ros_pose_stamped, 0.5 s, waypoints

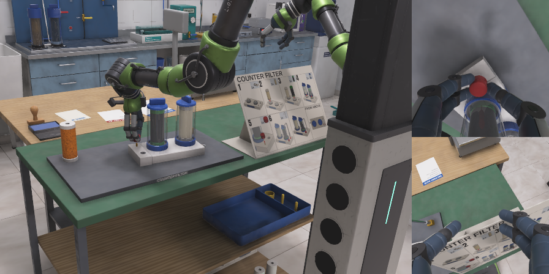R 513 -247 367, 55 -16 -82, -28 -96 0, 55, tips 0 -37 145, 12 35 146, -12 35 146. L 575 279 84, -5 -5 -100, 67 -74 1, 17, tips 0 16 145, 12 -17 147, -12 -18 146. Base. Camera -613 861 605, 75 -55 -37, -58 -82 4
right_pose: {position: {x: 0.5129, y: -0.2467, z: 0.3667}, orientation: {x: 0.944, y: -0.135, z: 0.298, w: 0.042}}
right_gripper: {position: 0.0549}
right_thumb: {thumb_x: 0.0000, thumb_y: -0.0368, thumb_z: 0.1450}
right_index: {index_x: 0.0115, index_y: 0.0354, index_z: 0.1465}
right_middle: {middle_x: -0.0115, middle_y: 0.0349, middle_z: 0.1463}
left_pose: {position: {x: 0.5750, y: 0.2785, z: 0.0838}, orientation: {x: 0.932, y: 0.360, z: -0.034, w: 0.016}}
left_gripper: {position: 0.0167}
left_thumb: {thumb_x: 0.0000, thumb_y: 0.0165, thumb_z: 0.1449}
left_index: {index_x: 0.0115, index_y: -0.0168, index_z: 0.1468}
left_middle: {middle_x: -0.0115, middle_y: -0.0177, middle_z: 0.1464}
base: {forward: 0.0000, left: 0.0000, turn_left: 0.000}

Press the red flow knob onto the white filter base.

right_pose: {position: {x: 0.5126, y: -0.2468, z: 0.3668}, orientation: {x: 0.944, y: -0.135, z: 0.298, w: 0.042}}
right_gripper: {position: 0.0555}
right_thumb: {thumb_x: 0.0000, thumb_y: -0.0377, thumb_z: 0.1450}
right_index: {index_x: 0.0115, index_y: 0.0352, index_z: 0.1466}
right_middle: {middle_x: -0.0115, middle_y: 0.0353, middle_z: 0.1464}
left_pose: {position: {x: 0.5750, y: 0.2785, z: 0.0793}, orientation: {x: 0.932, y: 0.360, z: -0.043, w: 0.011}}
left_gripper: {position: 0.0018}
left_thumb: {thumb_x: 0.0000, thumb_y: 0.0073, thumb_z: 0.1421}
left_index: {index_x: 0.0115, index_y: -0.0086, index_z: 0.1443}
left_middle: {middle_x: -0.0115, middle_y: -0.0099, middle_z: 0.1436}
base: {forward: 0.0001, left: 0.0001, turn_left: 0.000}
